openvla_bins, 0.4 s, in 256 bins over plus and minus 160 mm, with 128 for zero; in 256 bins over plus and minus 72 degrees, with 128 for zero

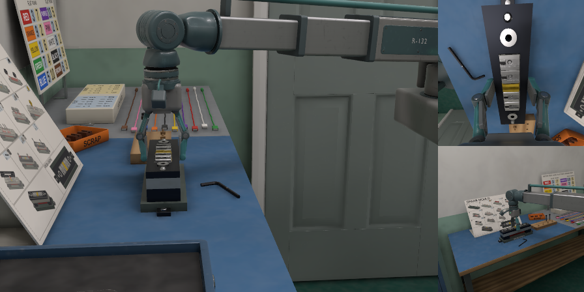R -105 13 1104, 0 97 26, -100 2 -8, 58. Base. Camera 1217, 0 -97 -25

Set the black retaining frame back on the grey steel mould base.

129 130 129 128 128 128 201 128 128 128
